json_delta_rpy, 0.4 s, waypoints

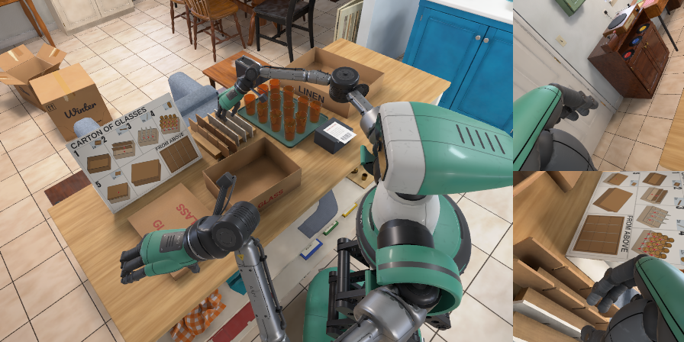R 631 -481 155, 23 -25 -94, 71 70 -1, 22, tips 15 29 124, 24 65 125, 6 65 126, -10 40 67, -21 39 60. L 525 307 456, 27 4 -96, -95 -17 -27, 96, tips 15 12 123, 21 -106 124, 4 -106 125, -13 -107 122, -28 -104 102. Base. Camera 272 540 1029, 16 -64 -75, -98 -19 -5

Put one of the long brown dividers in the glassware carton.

{"right": {"position": {"x": 0.5, "y": 0.7, "z": 0.0}, "rotation": {"roll": -0.1, "pitch": 0.0, "yaw": 0.0}, "thumb": {"thumb_x": 0.1, "thumb_y": -0.2, "thumb_z": -0.8}, "index": {"index_x": 0.2, "index_y": -0.7, "index_z": -0.8}, "middle": {"middle_x": 0.0, "middle_y": -0.1, "middle_z": 0.0}, "ring": {"ring_x": 0.0, "ring_y": 0.0, "ring_z": 0.1}, "little": {"little_x": 0.3, "little_y": 0.0, "little_z": 0.0}}, "left": {"position": {"x": 0.8, "y": 1.0, "z": -0.6}, "rotation": {"roll": 0.0, "pitch": 0.1, "yaw": 0.0}, "thumb": {"thumb_x": 0.0, "thumb_y": -0.1, "thumb_z": 0.0}}, "base": {"forward": 1.2, "left": -45.7, "turn_left": 7.2}}
